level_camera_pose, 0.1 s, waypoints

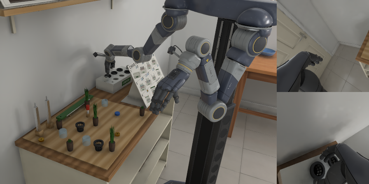R -190 729 1757, 0 100 0, -14 0 99, 51, tips 15 13 125, 24 79 126, 7 79 126, -10 41 56, -22 41 51. L 121 450 811, 0 100 0, 81 0 59, 96, tips 15 12 123, 21 -106 124, 4 -106 125, -13 -107 122, -28 -104 102. Base. Camera 835, 2 45 89, 100 -5 0
R452682689500600500486500599051t500500500i500500500m500500500r500500500l500500500 L530613453500600500581500559096t500500500i500500500m500500500r500500500l500500500 B500500500

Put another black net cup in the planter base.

R452679687500600500486500599058t500496500i500505500m500505500r500499504l500499502
